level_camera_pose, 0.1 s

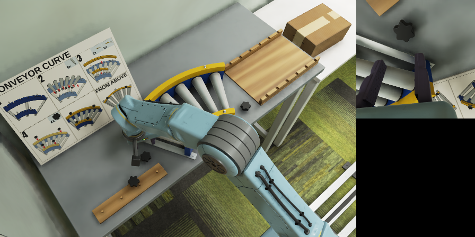R -130 909 447, -1 100 0, -95 0 -32, 45. Base. Camera 993, 0 86 52, 100 0 0
R468727362499600500405500468045 B500500500

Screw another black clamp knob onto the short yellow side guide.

R468734359500600499405500469045
